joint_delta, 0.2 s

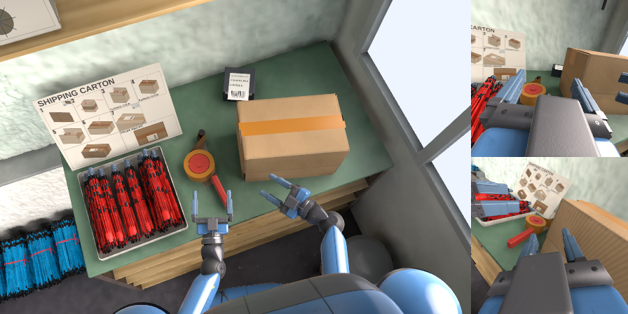R joints 8 -15 100 84 -55 -121, 484 -88 172, 67 73 -13, 68 -54 50, 50. L joints -30 -20 94 -131 -34 131, 476 92 173, 99 -9 12, -9 -100 -4, 94. Torso joints 741. Base. Camera 103 64 1416, 37 -5 -93, -12 -99 0

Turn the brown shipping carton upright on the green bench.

R498503497499502502500 L504502497497503504500 B507506463
